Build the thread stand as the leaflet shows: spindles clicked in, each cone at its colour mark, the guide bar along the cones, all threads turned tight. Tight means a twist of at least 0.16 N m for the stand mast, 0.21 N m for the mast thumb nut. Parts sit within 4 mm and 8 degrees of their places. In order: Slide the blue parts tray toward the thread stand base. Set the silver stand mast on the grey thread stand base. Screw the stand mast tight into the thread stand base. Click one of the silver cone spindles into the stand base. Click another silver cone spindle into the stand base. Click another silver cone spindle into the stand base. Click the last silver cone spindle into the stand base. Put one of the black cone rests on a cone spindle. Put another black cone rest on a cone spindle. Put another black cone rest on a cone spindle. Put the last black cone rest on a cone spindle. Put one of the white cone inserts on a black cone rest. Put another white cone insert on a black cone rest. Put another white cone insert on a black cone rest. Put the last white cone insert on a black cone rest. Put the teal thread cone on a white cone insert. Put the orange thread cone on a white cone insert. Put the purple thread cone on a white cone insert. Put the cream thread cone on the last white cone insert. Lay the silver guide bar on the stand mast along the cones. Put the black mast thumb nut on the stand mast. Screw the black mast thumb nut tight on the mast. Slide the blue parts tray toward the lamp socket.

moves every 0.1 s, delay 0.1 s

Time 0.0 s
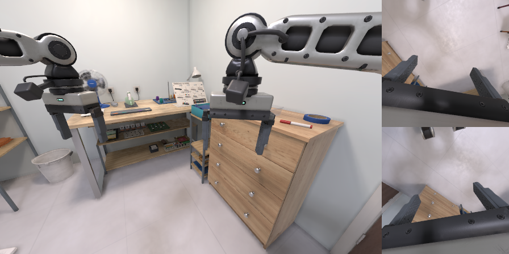C522 R526540315500600500401500517110e585497276 L427541331500600500401500517110e394494267 E510522

hold
R500498500 L500498500
R500494500e500494500 L500494500e500494500
R500488500e500488500 L500488500e500488500
R500483500e500483500 L500483500e500483500
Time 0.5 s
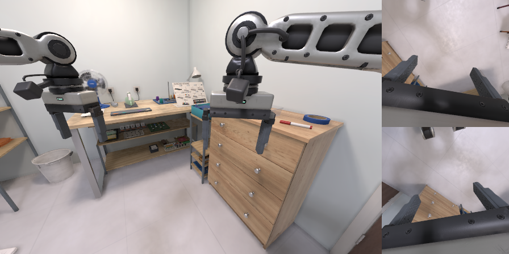C523 R526540315500600500401500517110e585498276 L427541331500600500401500517110e394495267 E510522

R500479500e499480500 L500479500e501480500
R500476500e499479500 L500475500e501478500
R500476500e499479500 L500476500e501479500
R500479500e499480500 L500479500e500480500
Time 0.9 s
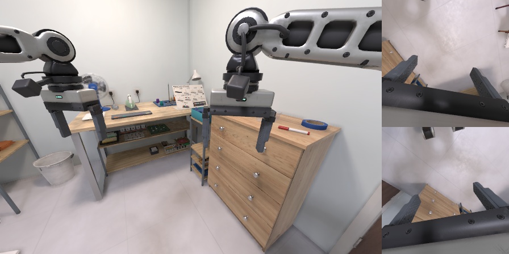C522 R526538315500600500401500517110e585498276 L427540331500600500401500517110e394495267 E510522

R500482500e500480500 L500482500e500481500
R500482500e500480500 L500482500e500481500
R500480500e500480500 L500481500e500480500
R500480500e500480500 L500481500e500480500
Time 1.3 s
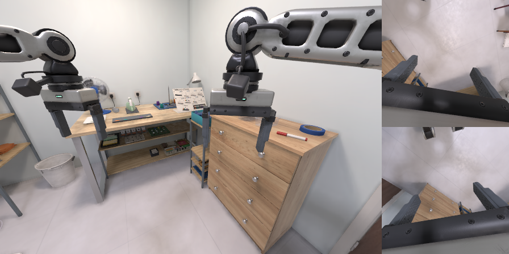C522 R526538315500600500401500517110e585498275 L427540331500600500401500517110e394495267 E510522

R500481500e500481500 L500480500e500480500
R500482500e500481500 L500481500e499481500
R500481500e500481500 L500481500e499481500
R500481500e500481500 L500481500e500480500
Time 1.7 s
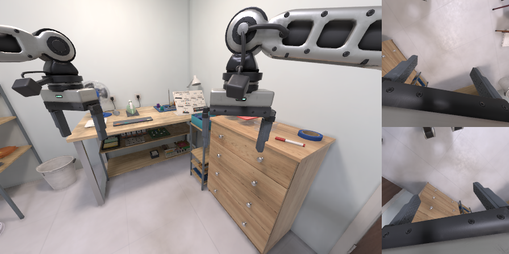C522 R526538315500600500401500517110e585498276 L427540331500600500401500517110e394495267 E510522

R500480500e500480500 L500480500e500480500
R500479500e500480500 L500479500e500480500
R500480500e500480500 L500481500e500480500
R500481500e500480500 L500481500e500480500
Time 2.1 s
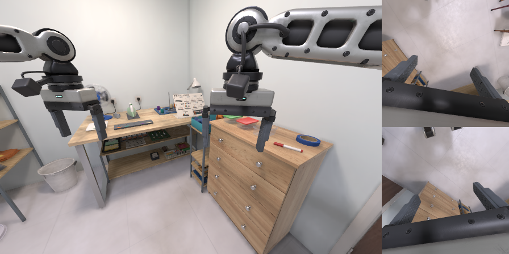C522 R526538315500600500401500517110e585498276 L427540331500600500401500517110e394495267 E510522

R500482500e501481500 L500482500e499481500
R500485500e501482501 L500485500e498482500
R500491500e501487501 L500491500e499487500
R500497500 L500496500
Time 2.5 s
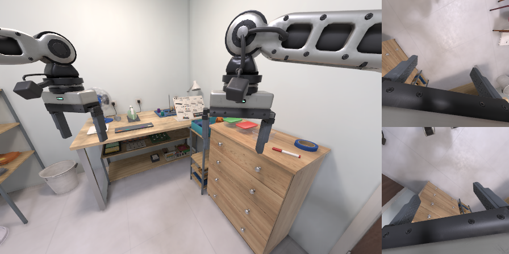C522 R526540315500600500401500517110e585498276 L427541331500600500401500517110e394495268 E510522

R500499500
hold
hold
hold
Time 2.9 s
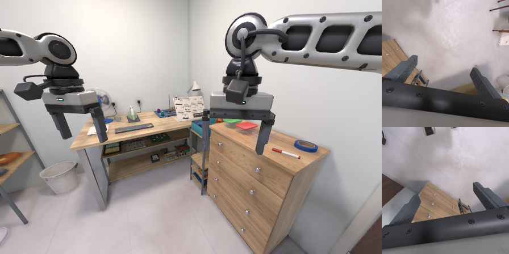C522 R526540315500600500401500517110e585497276 L427541331500600500401500517110e394494267 E510522

hold
R502499501500501500500
R507499502501505500500
R514498503501511500500
R520496503502516501500
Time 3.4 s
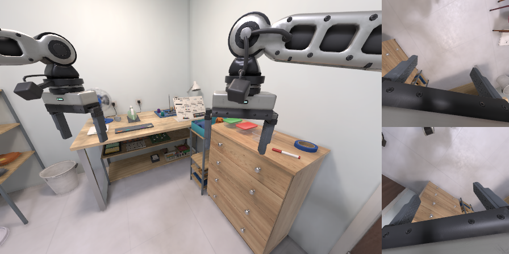C522 R528540315500600501403500522110e586497275 L427541331500600500401500517110e394494267 E510522

R527496504503521501500e520503490
R534496504503526501500e524505488
R540496504503530501500e526505485
R545496502503534502500e529506481
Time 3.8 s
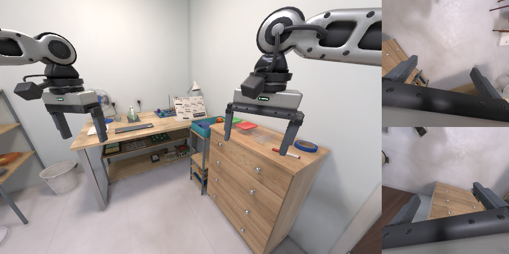C522 R541538317499600505416497555110e595498271 L427541331500600500401500517110e394494267 E510522

R549497499503538503500e531508477
R551498496504541503500e531510474
R553500494504543504500e531512471
R554502491503545505500e530515469
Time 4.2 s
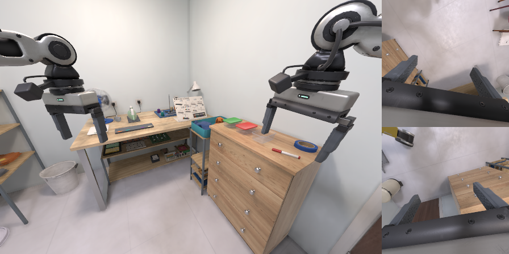C522 R563537316499599511462489592110e608502261 L427542331500600500401500517110e394494267 E510522

R553505487503546506500
R551507484502546506500
R549509482502545506500
R545511480502544507500
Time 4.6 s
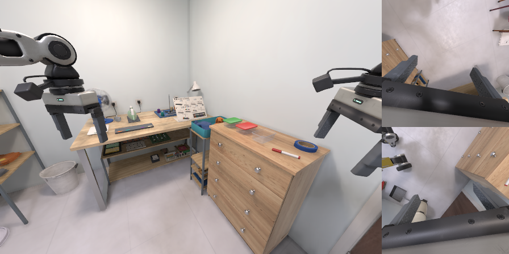C522 R586540310499599516531485594110e621510246 L427542331500600500401500517110e394494267 E510522

R541512478502542508500
R536513478501539507500
R531513479501536507500
R526513481501532507500
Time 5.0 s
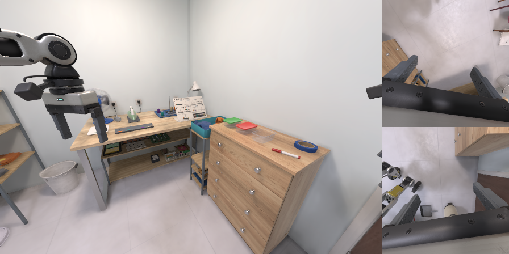C522 R603545300499598519581490557110e628520231 L427541331500600500401500517110e394494267 E510522

R522512483500528506500
R517511485500524505500
R513509487500519504500
R509506490500513503500
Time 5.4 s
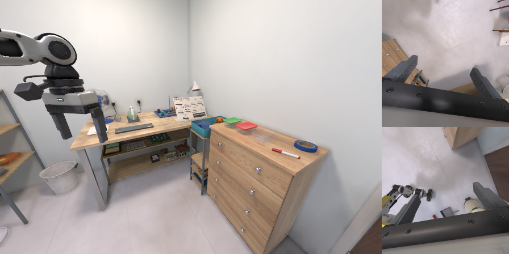C522 R613551292498598521599498517110e631530219 L427541331500600500401500517110e394494267 E510522

R505504495500508502500
R502502498
R500500500499501500500
hold
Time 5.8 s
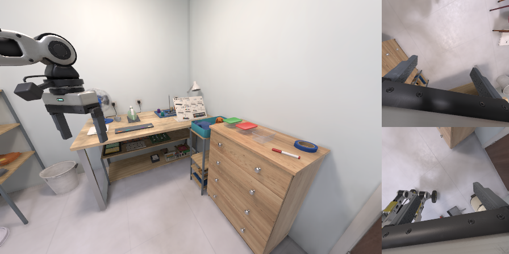C522 R614552291498598521600500509110e631531217 L427541331500600500401500517110e394494267 E510522

R500500500
hold
B502500500
B505500502
B510500503
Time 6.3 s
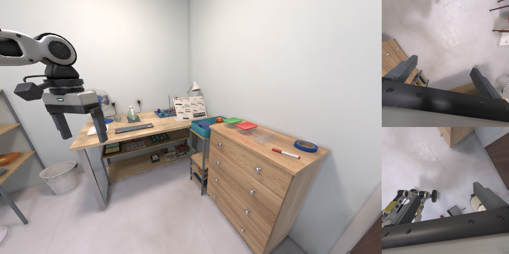C522 R614552291498598520600500509110e631531217 L427541331500600500401500517110e394494268 E510522

B515500504
B520500506
B524500507
B528500508
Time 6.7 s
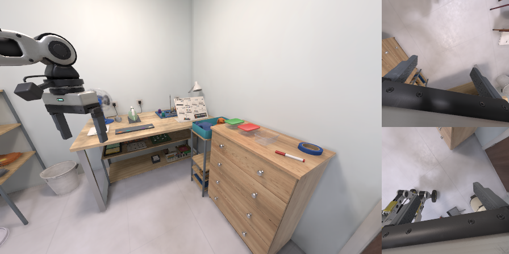C522 R614552291498598521600500509110e631531217 L427541331500600500401500517110e394494268 E510522

B532500509
B537501511
B541501512
B545501513
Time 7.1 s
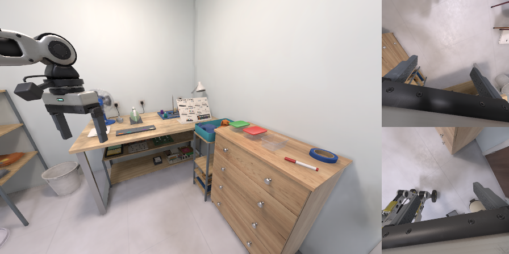C522 R614552291498598521600500509110e631531217 L427541331500600500401500517110e394494268 E510522

B549500514
B552500516
B555501517
B558501517
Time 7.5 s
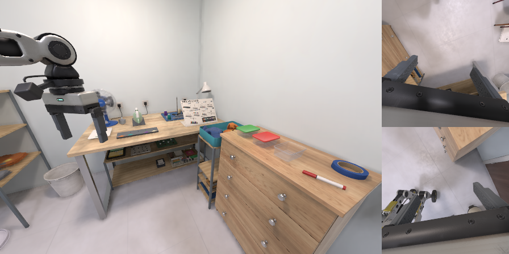C522 R614552291498598520600500509110e631531217 L427541331500600500401500517110e394494267 E510522

B561501517
B563501518
B566501520
R499500501 B568501520
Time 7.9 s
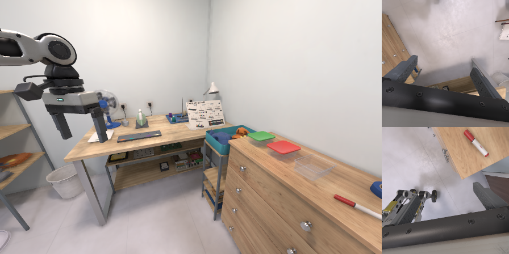C522 R614552291498598520600500509110e631531217 L427541331500600500401500517110e394494267 E510522

B570502520
B571502521
B572502522
B573501522
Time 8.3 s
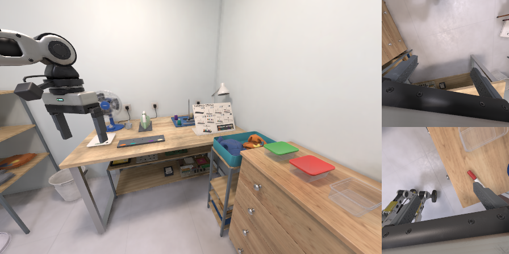C522 R614552291498598520600500509110e631531217 L427541331500600500401500517110e394494267 E510522

B573501521
B573501521
B574502521
B574502522
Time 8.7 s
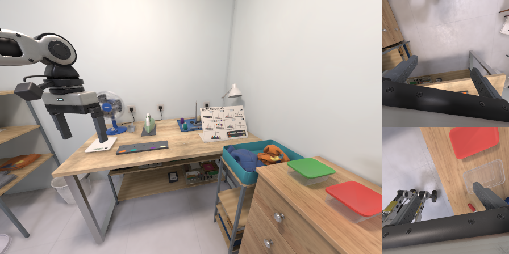C522 R614552291498598520600500509110e631531217 L427541331500600500401500517110e394494267 E510522

L499501500 B573501522
B571501521
B570501520
B569501520
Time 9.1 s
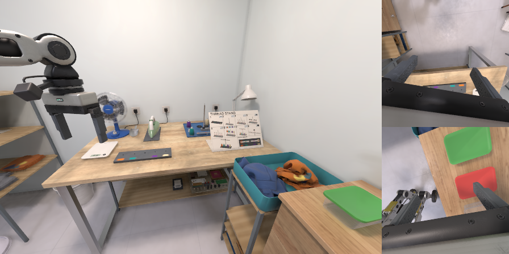C523 R614552291498598520600500509110e631531217 L426542331500600500401500517110e394494267 E510522

B567501520
B565502519
B562502518
R500500499 L500500500 B560501518
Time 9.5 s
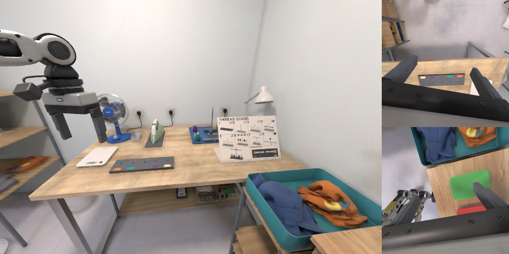C523 R614552291498598520600500509110e631531217 L426542331500600500401500517110e394494267 E510522

B557500517
B554500516
B550501515
B546501514
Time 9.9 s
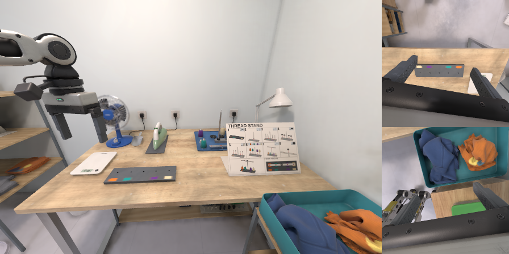C523 R614552291498598520600500509110e631531217 L426542331500600500401500517110e394494267 E510522

B543501512
B539500511
B535500510
B531500509
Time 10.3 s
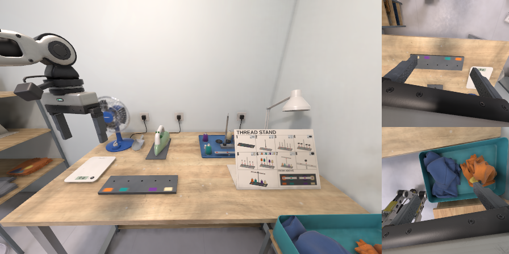C523 R614552291498598520600500509110e631531217 L427542331500600500401500517110e394494267 E510522

B527500508
B522500507
B517500505
R500499499 B512500503
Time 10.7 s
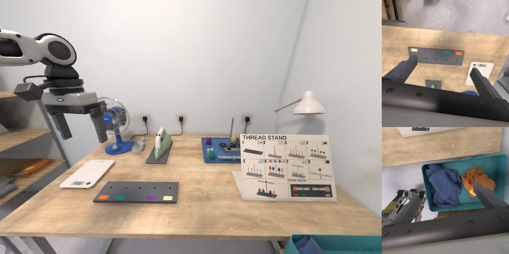C523 R614552291498598520600500509110e631531218 L426542331500600500401500517110e394494268 E510522

B508500502
hold
hold
hold
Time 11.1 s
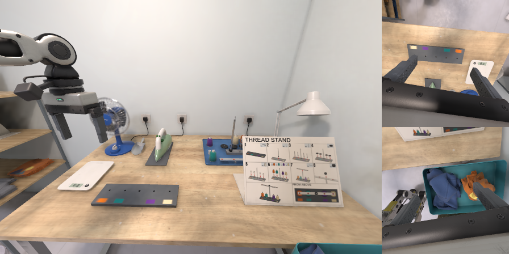C523 R614552291498598520600500509110e631531217 L427542331500600500401500517110e394494267 E510522

hold
hold
hold
R500496500e500496500 L500496500e500496500
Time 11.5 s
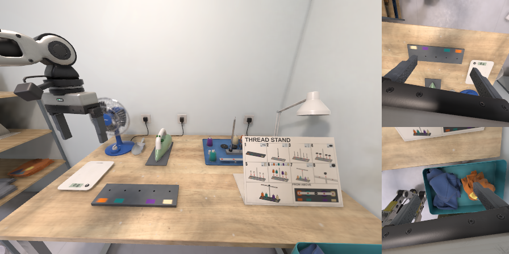C523 R614552291498598520600500509110e631531217 L427542331500600500401500517110e394494267 E510522

R500489500e500489500 L500489500e500489500
R500484500e500484500 L500484500e500484500
R500486500e500485500 L500486500e500485500
R500493500 L500493500
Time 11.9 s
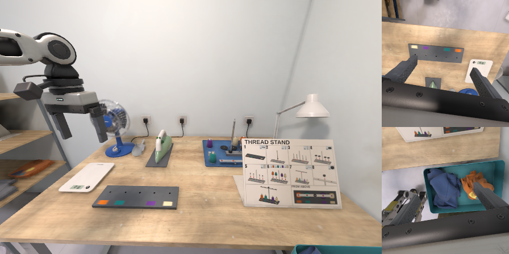C522 R614551291498598520600500509110e631531217 L427541331500600500401500517110e394494267 E510522

hold
hold
hold
hold
